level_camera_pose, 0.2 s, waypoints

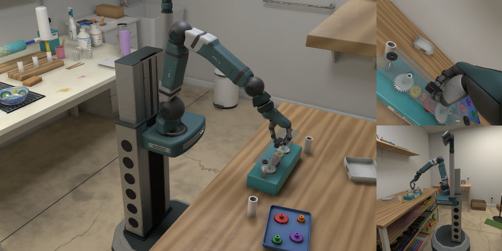R 351 780 1300, 0 100 0, 86 0 -51, 12, tips 16 34 123, 24 61 125, 6 61 124. Base. Camera 925, 0 48 88, 100 0 0
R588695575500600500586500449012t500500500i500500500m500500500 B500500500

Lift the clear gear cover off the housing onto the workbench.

R588694575500600500586500449000t503524490i498488495m499488495
